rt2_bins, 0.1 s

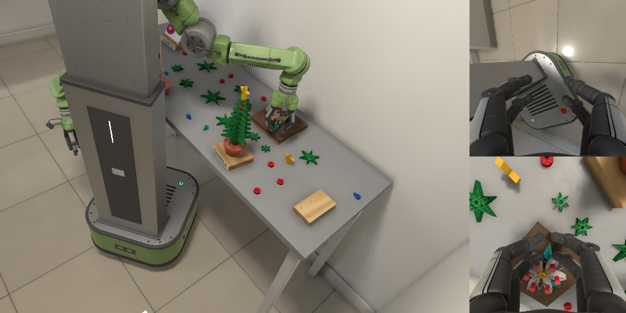R 76 -501 831, -10 -1 -99, -12 99 0, 10, tips 18 -13 146, 18 13 145, -18 14 146, -18 -14 146. L -30 273 519, -33 -26 -91, 54 74 -41, 50, tips 18 33 147, 18 -33 147, -18 -33 147, -18 33 147. Base. Camera -871 -473 1630, 68 7 -73, 25 -96 13

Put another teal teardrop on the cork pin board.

0 128 128 126 128 128 128 234 128 128 128 128 128 128 128 128 128 128 128 128 128 128 128 128 128 128 153 128 128 128 128 128 128 128 128 128 128 128 128 128 128 128
